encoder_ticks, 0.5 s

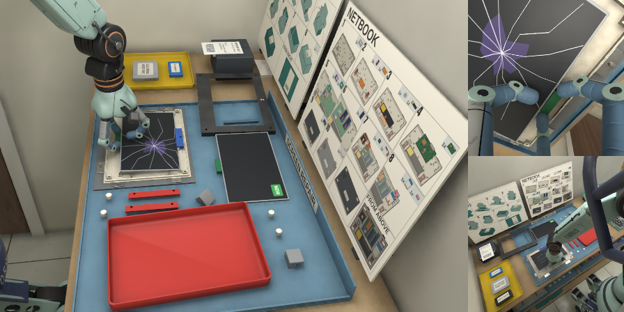R joints -31 8 128 -14 32 -131, 307 190 23, 6 1 -100, -99 12 -6, 34, tips 0 -19 128, 25 10 132, -28 10 132. Torso joints 149. Base. Camera 297 -645 662, 25 73 -64, 96 -28 6
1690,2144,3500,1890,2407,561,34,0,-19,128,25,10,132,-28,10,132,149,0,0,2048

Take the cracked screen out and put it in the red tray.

1702,2078,3426,1938,2543,493,18,0,-19,129,6,4,121,-9,6,122,149,0,0,2048
